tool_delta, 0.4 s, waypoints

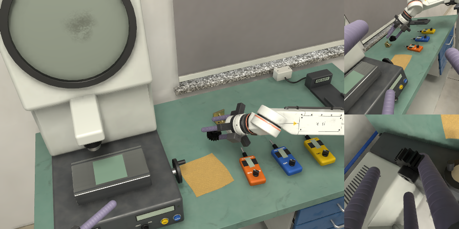R 79 852 883, -64 57 51, 45 82 -36, 58. L -151 669 395, 61 12 79, 79 6 -61, 116. Camera 1048, -5 66 75, 100 7 0

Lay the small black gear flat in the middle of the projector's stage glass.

R351452516500469478460 L500500500500500500500
